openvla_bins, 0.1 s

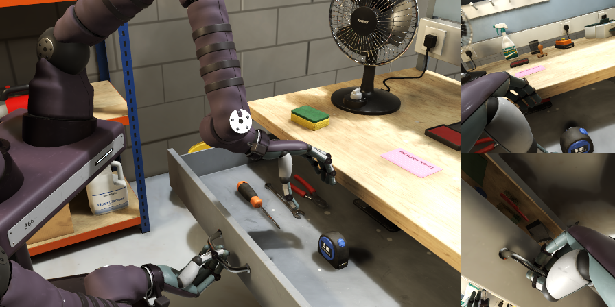R -18 211 990, 76 -55 34, 26 74 62, 0, tips 12 43 137, 21 43 140, 2 41 140, -13 54 137, -27 44 120. L 178 83 1026, 47 86 21, -82 51 -26, 86, tips 15 8 139, 21 -92 141, 4 -93 141, -12 -93 136, -27 -96 121. Camera 722, 0 -88 -48

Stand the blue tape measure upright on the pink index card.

128 128 128 128 128 128 1 128 128 128 128 128 128 128 128 128 128 128 128 128 128 128 132 134 129 129 129 129 192 128 128 128 128 128 128 128 128 128 128 128 128 128 128 128
